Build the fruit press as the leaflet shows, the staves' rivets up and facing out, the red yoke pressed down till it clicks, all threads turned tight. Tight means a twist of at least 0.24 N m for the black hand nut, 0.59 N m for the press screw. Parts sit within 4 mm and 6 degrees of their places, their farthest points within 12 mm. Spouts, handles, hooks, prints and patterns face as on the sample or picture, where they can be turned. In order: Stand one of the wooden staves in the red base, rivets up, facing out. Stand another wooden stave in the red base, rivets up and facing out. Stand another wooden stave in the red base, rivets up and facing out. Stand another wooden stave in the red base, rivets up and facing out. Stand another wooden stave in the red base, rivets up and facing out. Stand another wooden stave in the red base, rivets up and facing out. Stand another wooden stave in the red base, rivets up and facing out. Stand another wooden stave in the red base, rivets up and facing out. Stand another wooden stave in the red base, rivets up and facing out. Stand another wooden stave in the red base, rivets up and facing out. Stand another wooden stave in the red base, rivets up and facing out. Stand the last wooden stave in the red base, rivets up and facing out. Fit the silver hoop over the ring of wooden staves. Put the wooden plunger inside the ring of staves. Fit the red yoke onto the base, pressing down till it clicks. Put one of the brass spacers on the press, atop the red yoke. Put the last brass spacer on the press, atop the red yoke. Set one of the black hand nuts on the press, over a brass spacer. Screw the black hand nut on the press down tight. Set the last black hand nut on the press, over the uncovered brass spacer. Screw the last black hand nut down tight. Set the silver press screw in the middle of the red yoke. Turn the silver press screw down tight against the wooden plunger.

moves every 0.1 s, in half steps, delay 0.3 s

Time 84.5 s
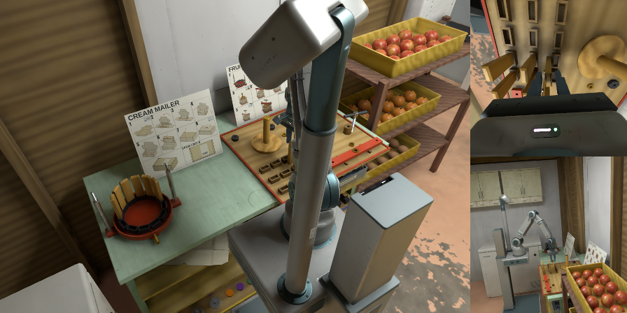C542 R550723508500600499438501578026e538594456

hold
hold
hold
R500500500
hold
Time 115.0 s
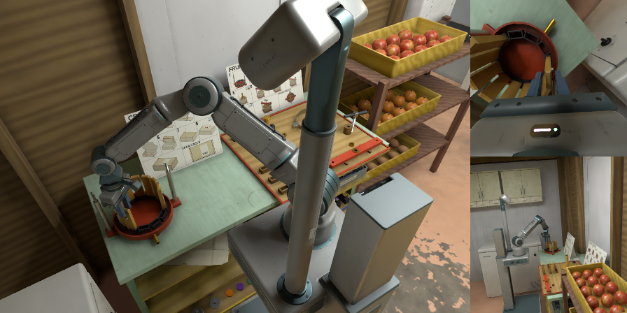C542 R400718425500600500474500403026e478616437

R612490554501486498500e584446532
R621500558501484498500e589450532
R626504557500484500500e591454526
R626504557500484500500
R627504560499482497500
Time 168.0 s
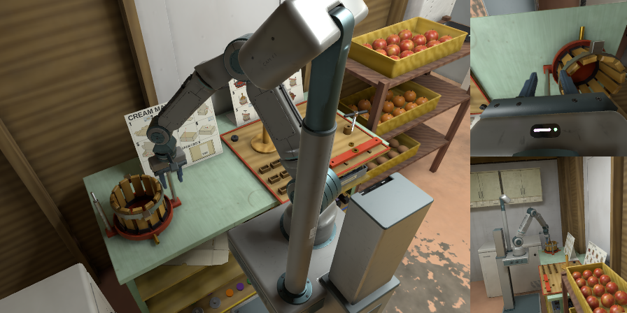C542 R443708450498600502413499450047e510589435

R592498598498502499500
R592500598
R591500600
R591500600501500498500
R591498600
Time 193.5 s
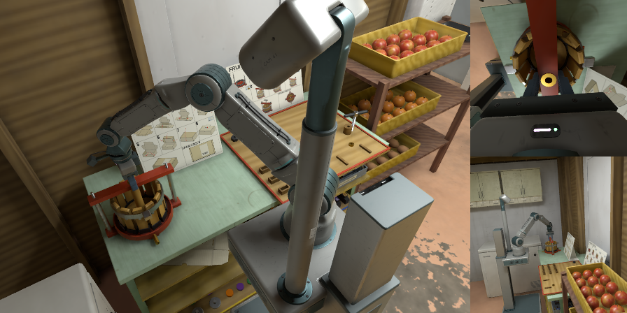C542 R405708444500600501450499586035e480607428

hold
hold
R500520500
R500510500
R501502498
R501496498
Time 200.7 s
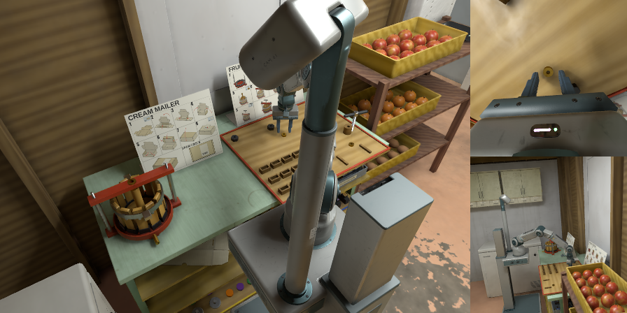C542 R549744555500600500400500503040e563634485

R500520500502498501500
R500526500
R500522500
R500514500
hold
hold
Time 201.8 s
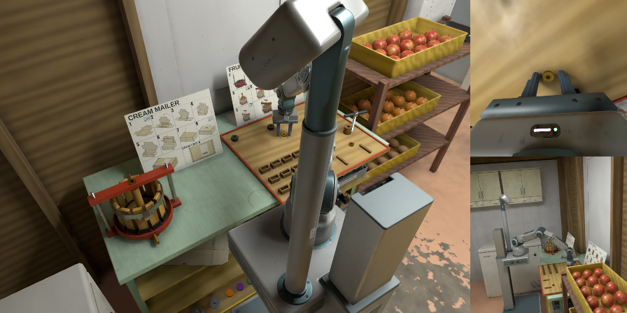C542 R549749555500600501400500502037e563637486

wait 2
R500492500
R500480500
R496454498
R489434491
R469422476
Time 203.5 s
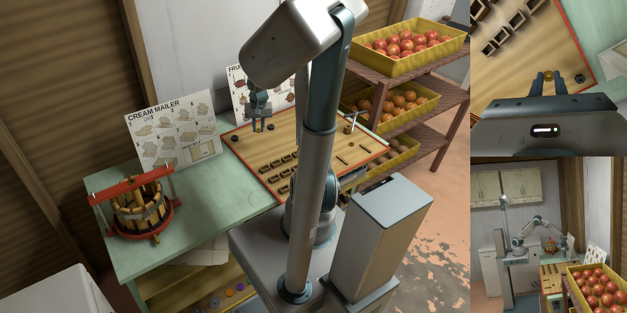C542 R512721528500600501400500501021e546606469

R397466424e450470463
R399468425500498500500e450476463
R399466425e450478463
R397466424e452482465
R397466424e453486468
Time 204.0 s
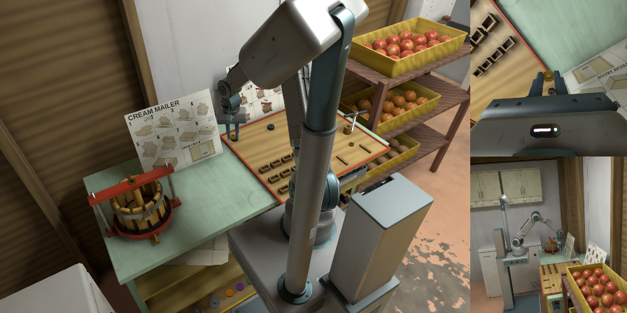C542 R488713510500600501400500501021e535599461

R396466426e453490468
R399466425e452494470
R397466424e451498472
R397466424e450502473
R397468424e450506475
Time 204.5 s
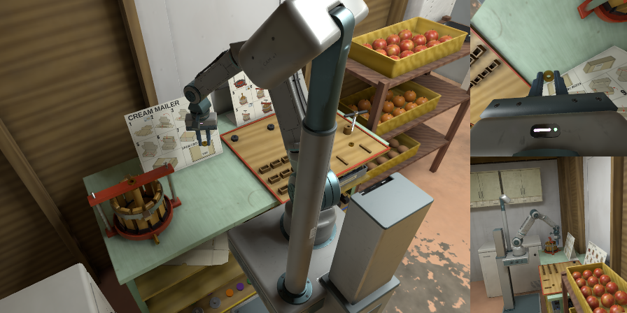C542 R458704488500600501400500500021e520594450

R397470424500498500500e446510478
R397472424
R397476424
R395480423
R393486422
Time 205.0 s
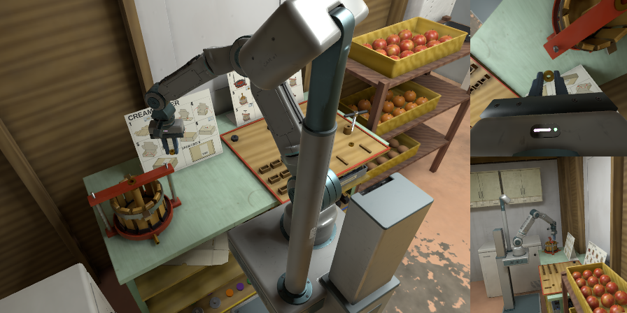C542 R431695468500600501400500500021e506596444

R393488422
R393488422
R393488422501498503500e424554469
R395490423
R400496427
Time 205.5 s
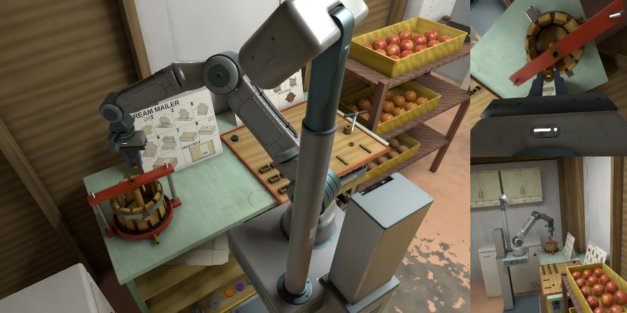C542 R407692450501600500400501500021e491603438

R409504433
R432520451
R456530469
R479528487
R493518495
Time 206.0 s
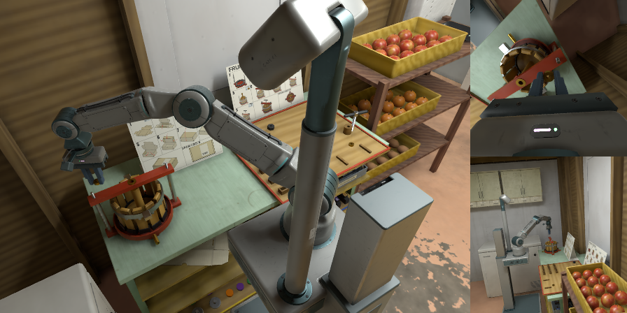C542 R380692430500600501400500499021e468623425

R500508500
hold
hold
hold
hold
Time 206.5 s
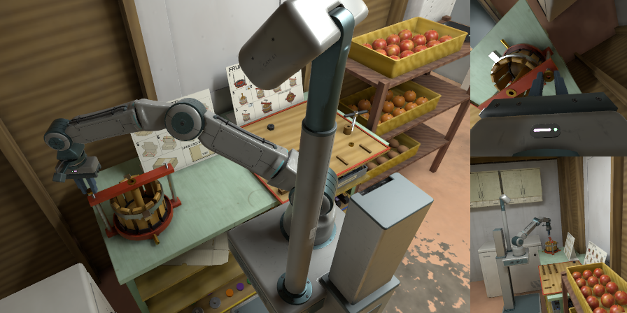C542 R377696428499600501400499499021e465626424

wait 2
R500500500498500499500
hold
R500504500
R500508500
R500510500
R502510501
R502510501
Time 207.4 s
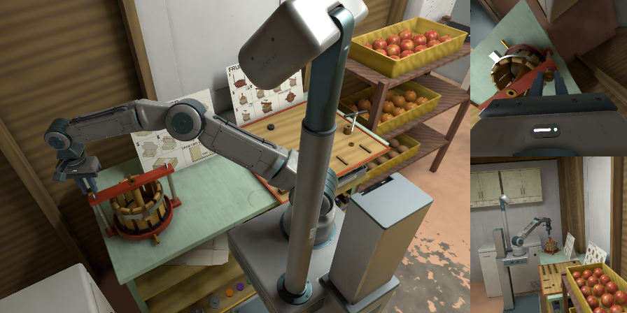C542 R377697428500600500400500499021e465627424

R502510501
R500510500
R500510500
R500510500
R500510500
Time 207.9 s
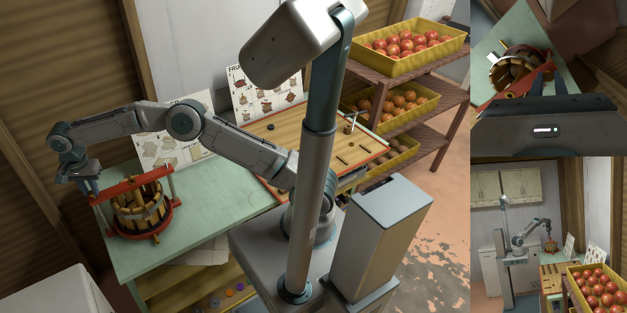C542 R377700428500600500400500499021e465628424

R500510500
R500510500
R500508500
hold
R500500500500500500515
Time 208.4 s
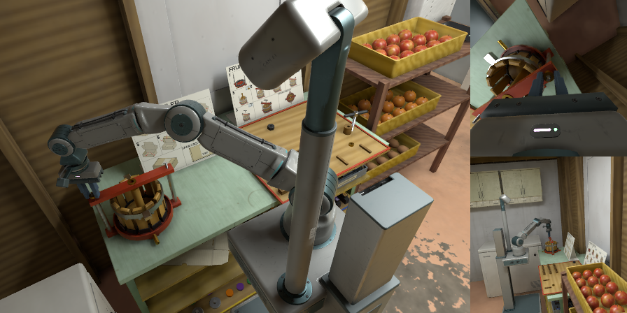C542 R377702428500600500400500499021e464628425

hold
hold
hold
hold
hold
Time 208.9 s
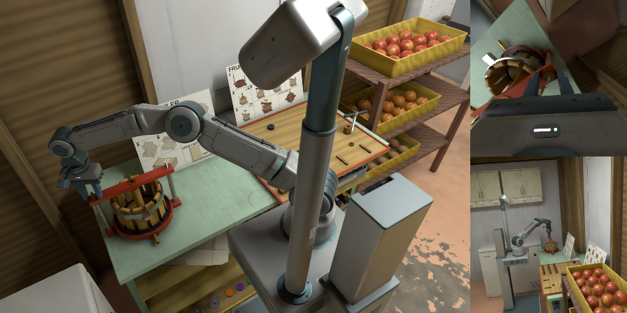C542 R377703428500600500400500499036e464629425

R502492501
R504482502
R513464505
R528452511500498500500
R557456523500496500500
R585470535500494500500e571418542
R607486545498494499500
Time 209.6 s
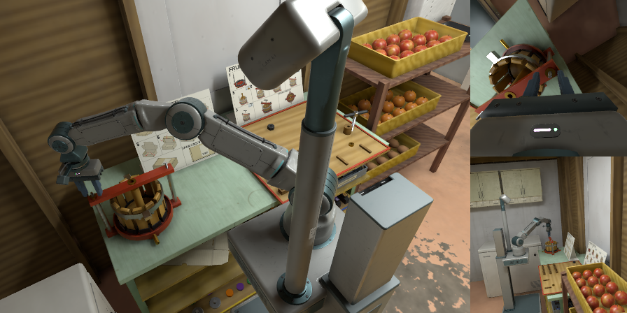C542 R380697429500600500400500498036e467624425

R617496552498494499504
R622502551500494500500
R624504550501492498500
R623504552499492497500
R623504552499494497500e587450514
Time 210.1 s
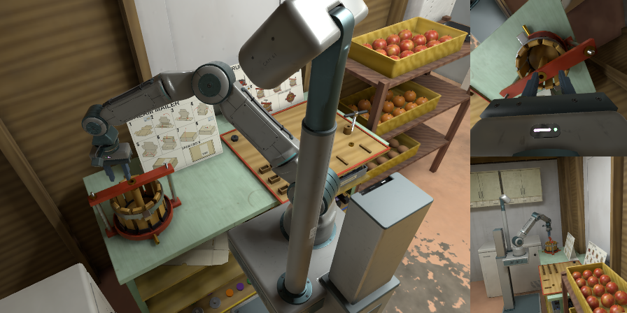C542 R403693440499600500400499493040e484607434

R623504552500494500500e587454509
R623506552500492500500
R622512551501494498500
R618518550499494497500
R618524550499494497500
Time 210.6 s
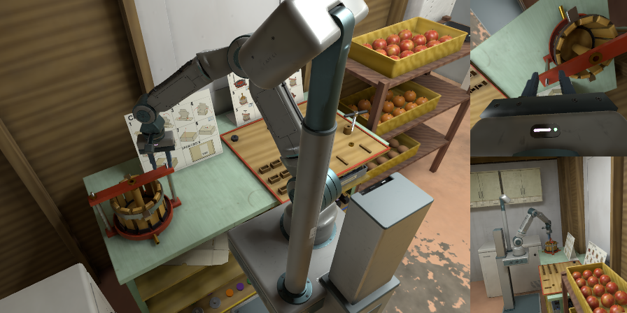C542 R438695454499600500401499486040e512589437

R618530550500492500500
R618532550500492500500
R618532550501494498500e553494508
R617532552501494498500
R618532550500494500500
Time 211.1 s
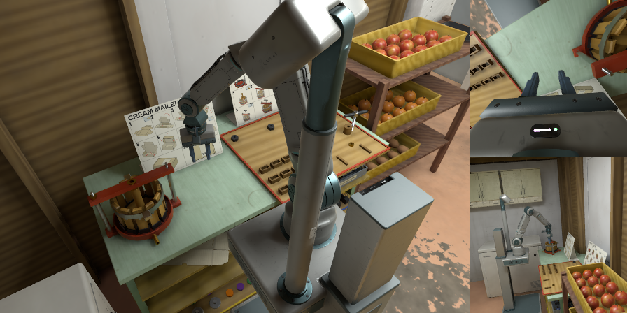C542 R469701467499600500402499480040e527584436

R618532550500494500500
R618532550499494497500
R618534550499494497500
R616532549500494500500
R616532549500492500500
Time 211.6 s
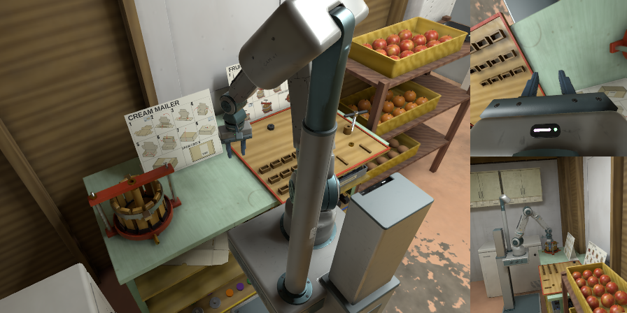C542 R497709480500600500403500475040e538583439

R618532550500492500500e563520532
R617532552500494500500e565524531
R617532552501494498500e565526531
R616532549501494498500
R615532551500494500500
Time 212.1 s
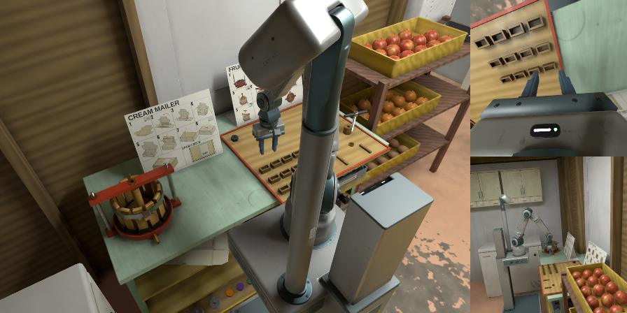C542 R527717492500600499405500469040e551587446

R617532552502494501500
R617532552503492499500
R618532550501492498500
R618532550500494500500
R617532552500494500500e575554517
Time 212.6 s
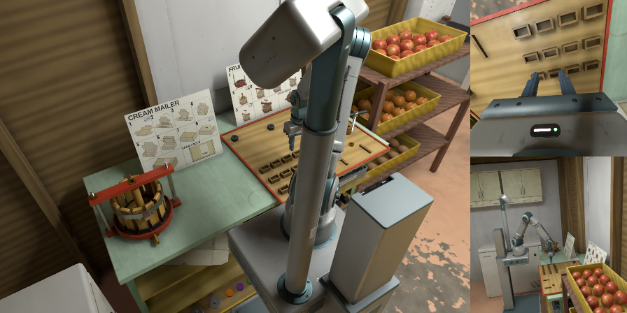C542 R561727507500600500407500463040e573598455

R617532552501494498500e572558514
R615532551501494498500
R617532552500494500500
R617532552502494501500
R614532548503494499500
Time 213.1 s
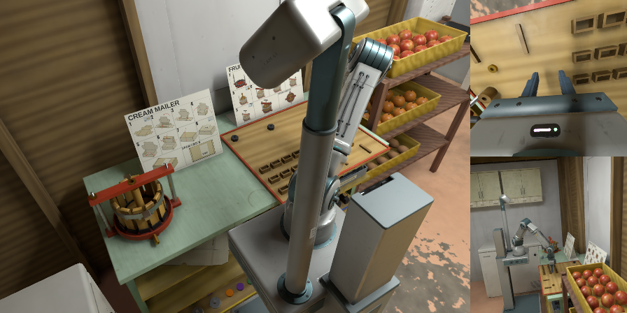C542 R592735520500600499410500457040e591612460

R597528542501494498500
R576522535501494498500
R547514523
R525506512
hold
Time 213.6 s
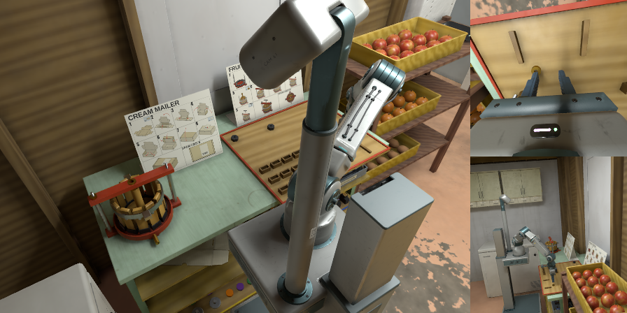C542 R617743531500600499412500453040e602627463

R502500501
hold
hold
hold
R500504500
R500510500
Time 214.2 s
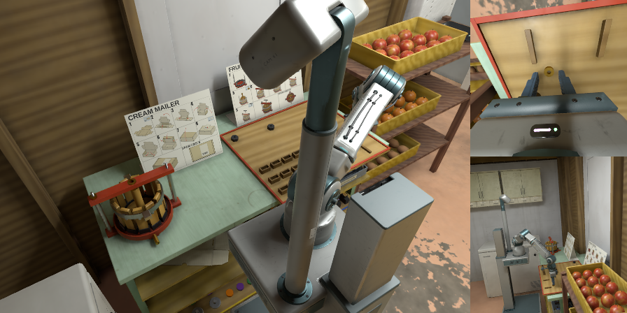C542 R622744533501600500412501452040e605633464

R500520500501500503500
R498528499
R500524500
R500514500
hold
hold
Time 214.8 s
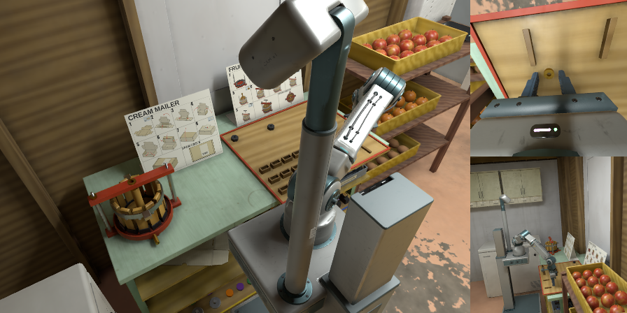C542 R622749533500600500412500452040e606636465

R498500499500500500460
hold
hold
hold
hold
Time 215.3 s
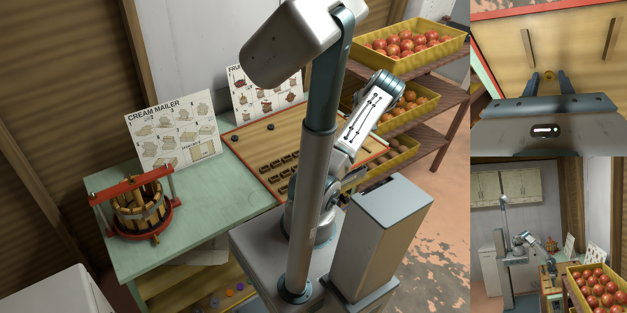C542 R622750533500600500412500452021e606636465

hold
R500490500
R500480500
R494454498e498472488
R483436493e493452480
R459426483e482434475
R431432472
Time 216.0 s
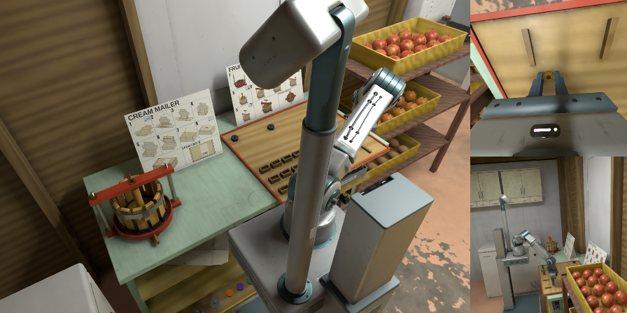C542 R621745533500600500412500452021e605633464

R405448464
R386460456498498499500
R379468453
R377470452
R380470451e445444480
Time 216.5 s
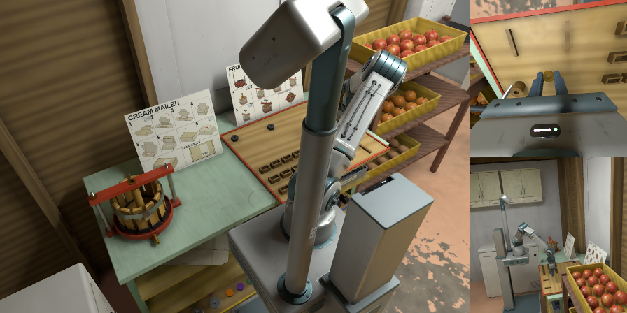C542 R606731527500600501412500452021e599618458

R380470451499498502500
R379470453
R377470452
R377470452
R379470453500498500500
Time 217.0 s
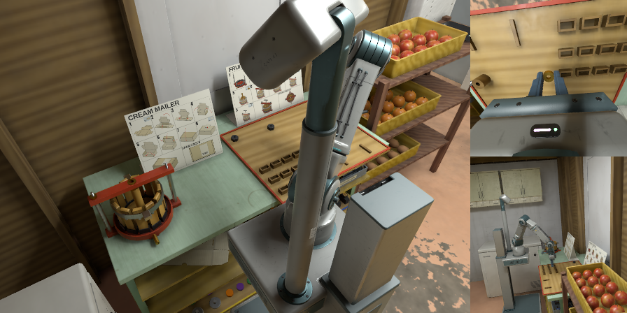C542 R571722513500600500413500450021e580599453

R379470453
R379470453e443472477
R379470453499498502500e446476478
R379470453e445478480
R379470453e444482479
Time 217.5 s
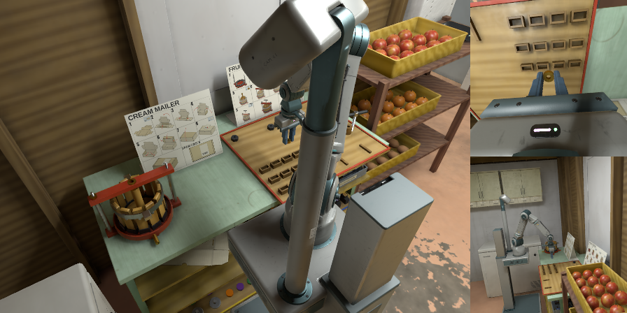C542 R539714501500600501414500450021e562589447

R378470455500498500500e447486483
R378470455
R378468455
R379470453
R379470453
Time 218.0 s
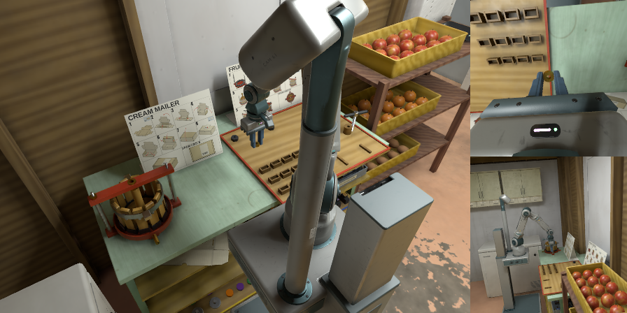C542 R507706489500600501414500448021e548584442

R379470453500498500500
R378470455
R378470455499498502500e452512511
R378470455499498502500e449516514
R378468455e443520512
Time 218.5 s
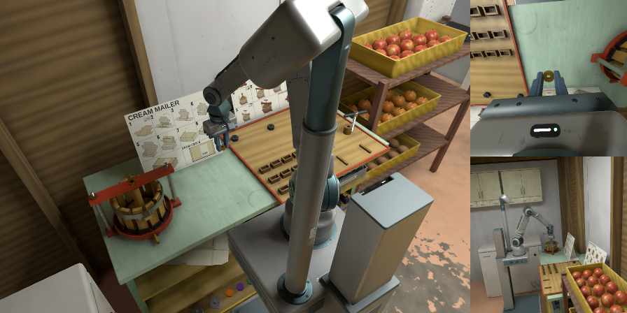C542 R475698477500600501415501448021e534584440

R379470453
R386480456
R401494462499498502500
R427514473
R453528483
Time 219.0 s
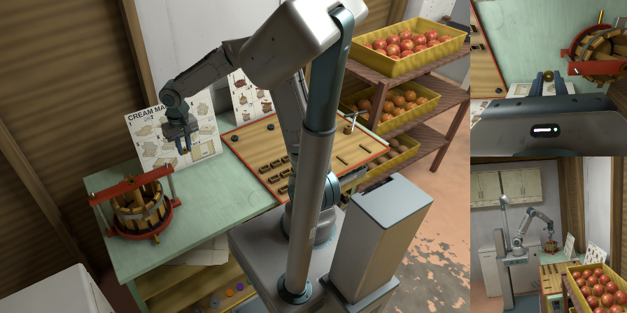C542 R444691464500600500415500447021e518590442

R479528494502500501500
R494520498
R500508500
hold
hold
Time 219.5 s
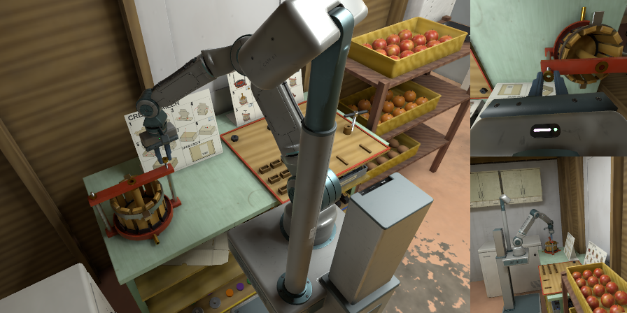C542 R432696460500600501416500446021e509595445

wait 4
R501502498
R501502498498500499500
R501504498
R500506500
R500510500
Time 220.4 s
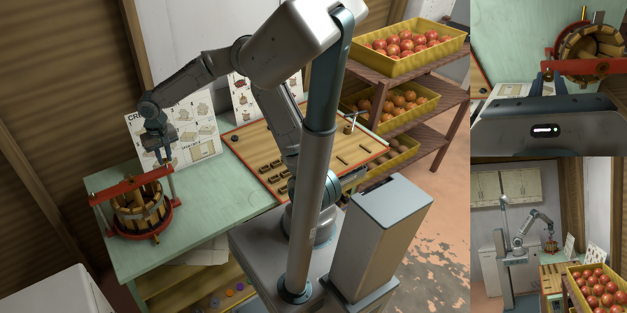C542 R432696460499600501416500446021e509595445

R500512500
R502512501
R502510501
R500510500
R500510500
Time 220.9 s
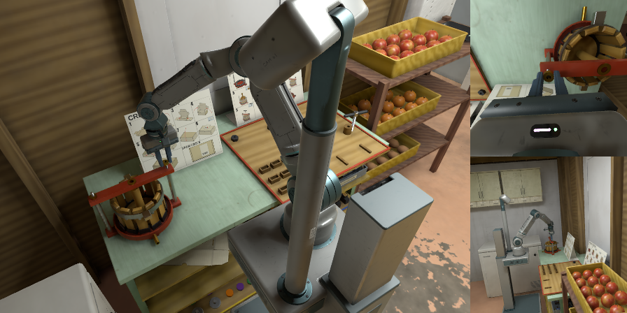C542 R432699460500600500416500446021e508596446

R500510500
R500510500
R500510500
R500510500
R500508500
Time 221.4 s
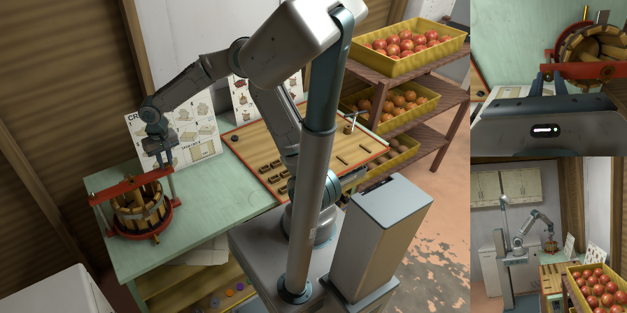C542 R432701460500600500416500446021e507597446

hold
R500502500500500500515
hold
hold
hold
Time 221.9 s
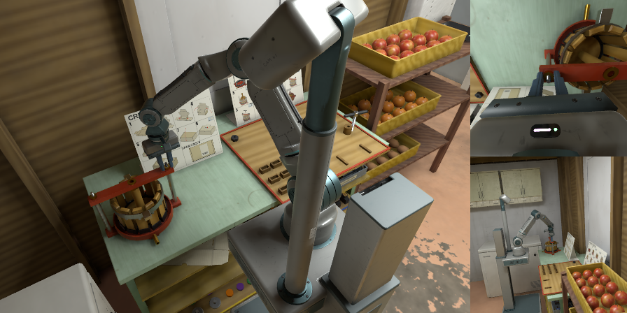C542 R432703460500600500416500446021e506598447

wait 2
R500490500
R502480501500498500500e512494503
R511466509500496500500
R528458522500492500513
R551468540500482500500
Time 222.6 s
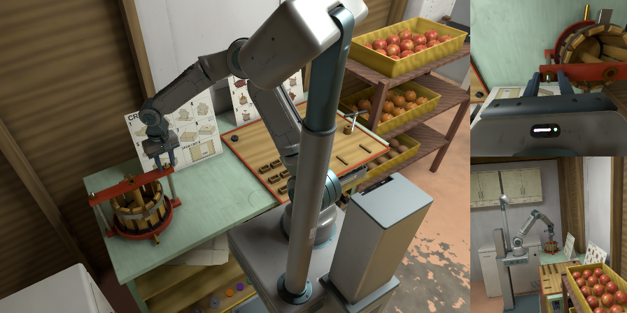C542 R432702460500600500416500446036e507597447

R574490558500472500500
R588516575500466500500
R593532585500464500500
R591542591498462499500e558518549
R586546595500460500500e555528557
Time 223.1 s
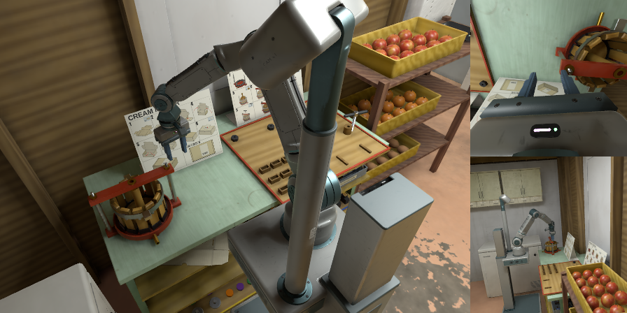C542 R447697472499600500427500431049e520593449

R580548600501460498500e552536558
R575546602501460498500
R569546606500460500500
R566546609500462500500
R560546613500462500500
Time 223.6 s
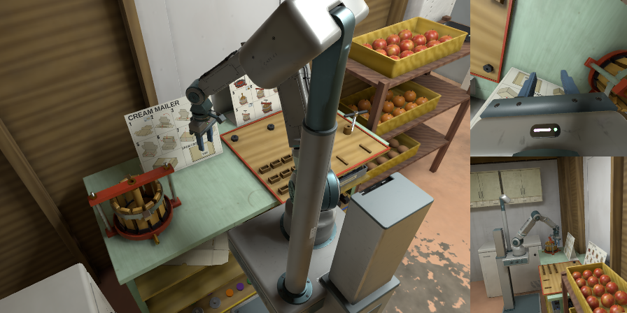C542 R469709497500600500456500410049e534601463

R553546614502460501500
R548550616502460501500
R544552615503462499500
R534564607501466498500e509596553
R526574597500470500500e502602548
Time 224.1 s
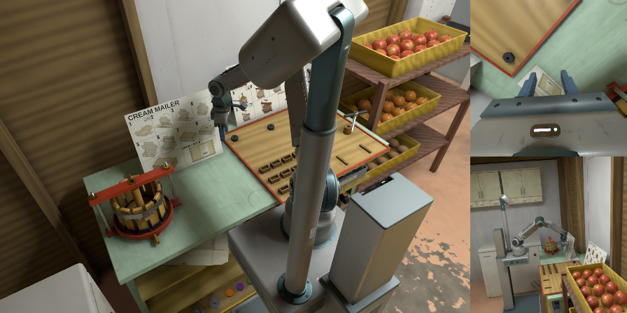C542 R484721526500600499489499401049e543617478

R518578578502476501500e493594538
R512570561502482501500
R503546536502490501500
R499524519502494501500
hold
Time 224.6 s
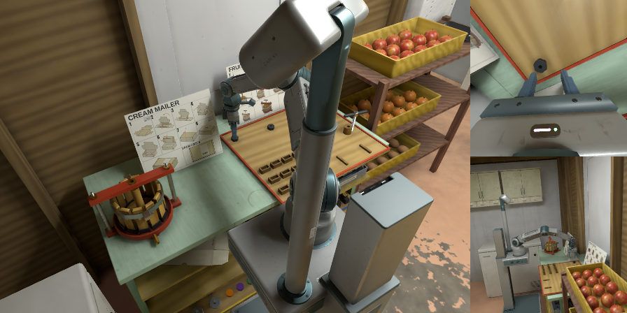C542 R491738548500600499513499401049e544638488

R499502502
R500500500
hold
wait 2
R500504500
R500512500500502500500
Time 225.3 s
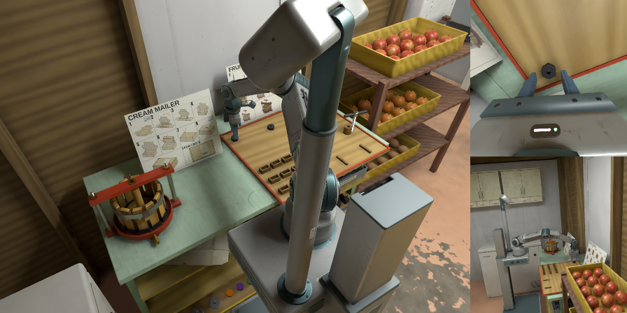C542 R491742551500600500517500401049e542645490

R500526500
R500534500
R500530500
R500518500
hold
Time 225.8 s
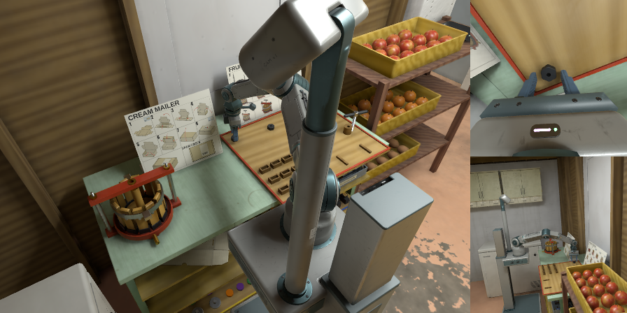C542 R491747551500600500516500401049e541648491

hold
R500500500500500500460
R500500500500500500460
R500500500500500500460
R500500500500500500490
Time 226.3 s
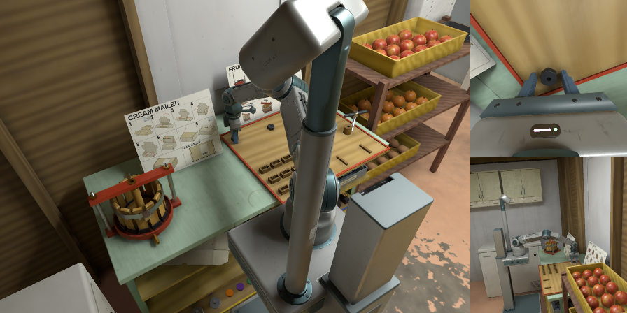C542 R491750551500600500516500401046e541649491

R500500500500500500490
R500500500500500500490
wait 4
R500492500
R498478499
R497448497
R497422492500498500500
R493394484500494500500e516434481
R488380476500490500500e516426476
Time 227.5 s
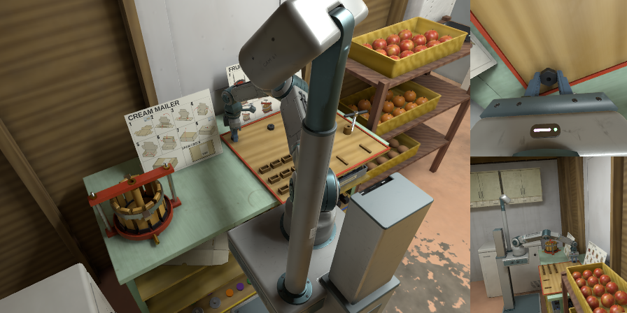C542 R491747551500600500516500401033e541646490

R482372469500486500500e510422470
R478374465500482500500e505426467
R472380456498480499500e501432466
R467392448498476499500e499436465
R454418432498468499500e496446468
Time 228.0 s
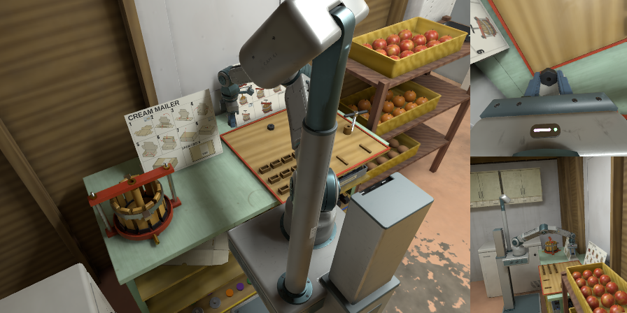C542 R489721547500600501522501402033e544631485

R443446417500462500500e492454471
R433470404500454500500e485464474
R425486396500450500500e479472478
R421492392498448499500e472482484
R420494394498448499500e467486486
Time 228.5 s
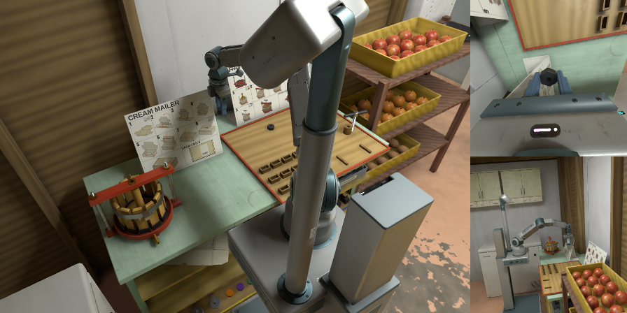C542 R477696529500600501549501413033e543613475

R417494395500448500500e460492488
R415494396500448500500e453496489
R412494397500446500500e445502491
R411494399500446500500e440508493
R411494401498448499500
